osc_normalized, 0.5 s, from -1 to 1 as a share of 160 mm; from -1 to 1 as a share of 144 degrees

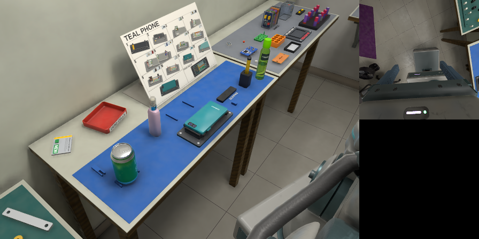R 400 96 1040, 0 0 -100, 0 -100 0, 110. Base. Camera 440 73 1359, -39 -63 -67, -85 53 0

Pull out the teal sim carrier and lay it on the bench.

[0.001, -0.002, -0.001, 0.000, 0.000, 0.000, -1.00, -0.007, 0.001, -0.124]
